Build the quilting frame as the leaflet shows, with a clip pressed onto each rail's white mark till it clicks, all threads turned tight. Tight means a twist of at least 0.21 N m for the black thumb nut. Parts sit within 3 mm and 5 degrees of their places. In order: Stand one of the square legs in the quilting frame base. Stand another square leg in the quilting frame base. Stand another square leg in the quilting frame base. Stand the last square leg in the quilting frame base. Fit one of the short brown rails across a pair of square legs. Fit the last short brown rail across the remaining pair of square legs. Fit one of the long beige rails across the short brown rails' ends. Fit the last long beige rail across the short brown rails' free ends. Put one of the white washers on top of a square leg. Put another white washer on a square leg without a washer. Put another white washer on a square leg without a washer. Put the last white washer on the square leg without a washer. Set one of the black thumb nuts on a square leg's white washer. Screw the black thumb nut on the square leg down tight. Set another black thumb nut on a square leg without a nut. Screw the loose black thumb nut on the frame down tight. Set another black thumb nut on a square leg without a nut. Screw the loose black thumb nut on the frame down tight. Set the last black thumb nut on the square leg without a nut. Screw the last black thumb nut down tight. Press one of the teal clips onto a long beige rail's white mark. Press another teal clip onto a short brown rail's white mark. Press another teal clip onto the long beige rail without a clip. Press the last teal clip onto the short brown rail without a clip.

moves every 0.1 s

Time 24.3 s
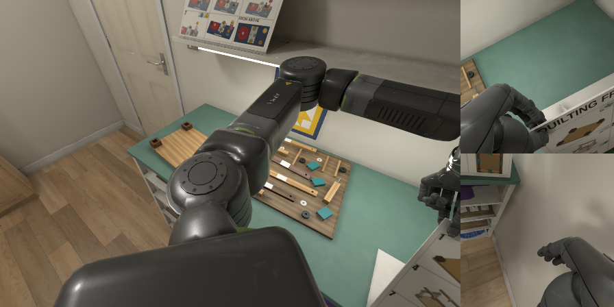C544 R587604149474597500597526501096t515488623i521606624m504606625r487607622l472604602e520560093 L611591290495585448440456433000t515461624i523446626m506447625r490460565l479461558e540544352 E579544

L497500504t502484493i498507496r500500497
L492499510t502484494i499508497m499508496r500500497l501500498
L486499517t501484494r500500497l501499498
L482499521r500500497l501499498
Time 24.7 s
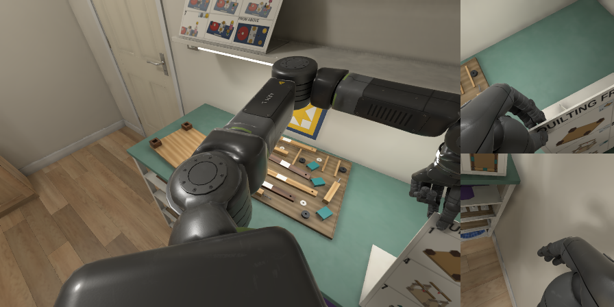C544 R587604149474597500597526501096t515488623i521606624m504606625r487607622l472604602e520560093 L607591294495585448440456433000t515460624i524447625m506448625r490460561l479460555e536544354 E579544

L479499524r500500497l500500498
L479499524
L481499522m500508496r500499497l500500498
L485499518
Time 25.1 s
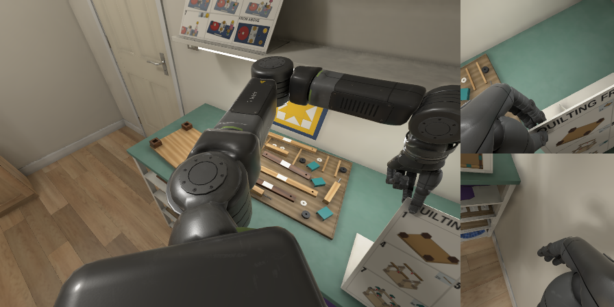C544 R587603149474597500597526501096t515488623i521606624m504606625r487607622l472604602e520560093 L600591303495585448440456433000t515460624i524447625m506448625r490459558l479460553e526546360 E579544

L490499512
L495499506r500499499l500499499
hold
hold
Lr499499499l500499499
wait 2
